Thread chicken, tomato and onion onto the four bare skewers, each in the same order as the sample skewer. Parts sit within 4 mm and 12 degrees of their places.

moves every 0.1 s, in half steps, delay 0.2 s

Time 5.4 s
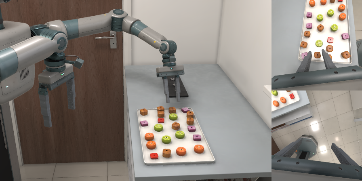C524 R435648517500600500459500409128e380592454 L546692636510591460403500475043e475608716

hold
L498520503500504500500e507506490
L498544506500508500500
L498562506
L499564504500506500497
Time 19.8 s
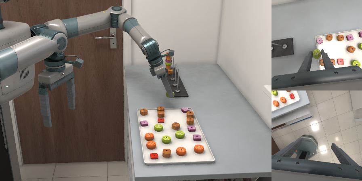C524 R435648517500600500459500409128e380592454 L544686650541591502505500400037e474604717

L500462646
L502462645
L505462645
L507462646
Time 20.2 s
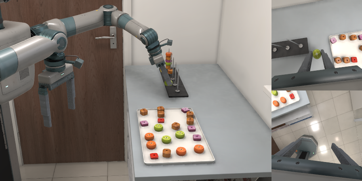C524 R435648517500600500459500409128e380592454 L544679675541591502505500400037e458606736

L507464646
L510464645
L512464645
L514464646
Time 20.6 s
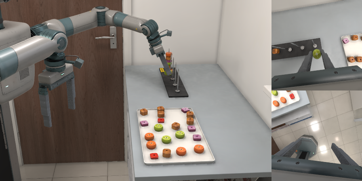C524 R435648517500600500459500409128e380592454 L546674698541591502505500400037e448610745

L517464645
L517466645
L519466646
L520468645
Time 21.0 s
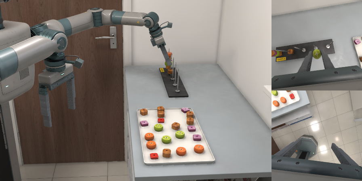C524 R435648517500600500459500409128e380592454 L548669721540591502505499400037e441613749

L521472646
L524478645
L525484644e523484484
L522492622e528482480
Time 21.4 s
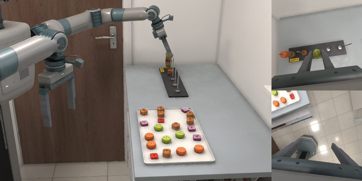C524 R435648517500600500459500409128e380592454 L552665744540592501505499400037e440613750

L517500598e527482482
L510500562
hold
hold
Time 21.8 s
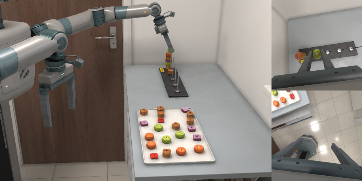C524 R435648518500600500459500409128e380592454 L555665761540592501505499400037e444610748

hold
hold
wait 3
L498496496
hold
